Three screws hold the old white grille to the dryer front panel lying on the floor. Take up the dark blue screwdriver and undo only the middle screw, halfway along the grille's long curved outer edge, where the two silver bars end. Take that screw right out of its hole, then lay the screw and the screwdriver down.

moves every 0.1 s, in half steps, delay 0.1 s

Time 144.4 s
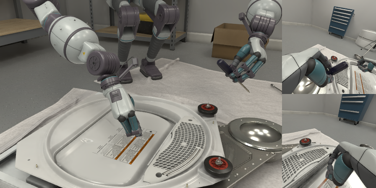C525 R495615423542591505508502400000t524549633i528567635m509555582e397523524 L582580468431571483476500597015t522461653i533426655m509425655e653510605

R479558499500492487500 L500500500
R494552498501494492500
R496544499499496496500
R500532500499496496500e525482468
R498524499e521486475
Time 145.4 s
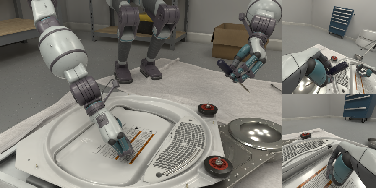C525 R490632424551585509517500402000t524549633i528567635m509555584e402515514 L582581468431571483476500597015t522461653i533426655m509425655e653510605

R501502498
R496506499
R494508500
R494510500
R494508498
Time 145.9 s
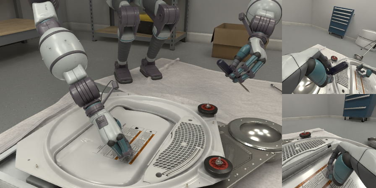C525 R489633423551585509517500401000t524549633i528567635m509555585e403517515 L582581468431571483476500597015t522461653i533426655m509425655e653510605

R494510500
R494510500
R494510500
R494508498
R494510500
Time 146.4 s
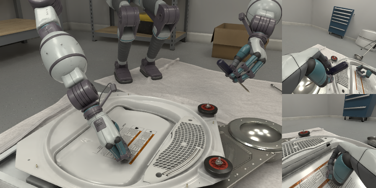C525 R487636423551585509517500401000t524549633i528567635m509555585e403522519 L582581468431571483476500597015t522461653i533426655m509425655e653510605

R492508497
R492510497498500499500i500499500
R494510498
R500500500
R502500501
